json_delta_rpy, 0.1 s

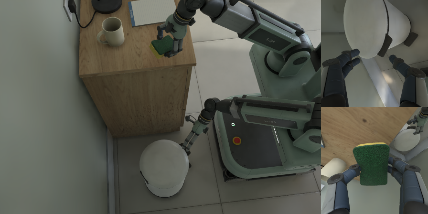R 584 -158 890, 37 1 -93, -47 86 -18, 45, tips 0 -33 145, 12 30 147, -12 30 147. L 490 87 415, 46 48 -75, -51 -54 -67, 68, tips 0 43 146, 12 -42 147, -12 -42 147. Camera 656 497 1735, -3 -43 -90, -99 11 -2

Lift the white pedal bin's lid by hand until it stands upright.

{"right": {"position": {"x": 0.0, "y": -0.2, "z": -0.5}, "grip": 0.25}, "left": {"position": {"x": -0.2, "y": 0.1, "z": -6.3}}}
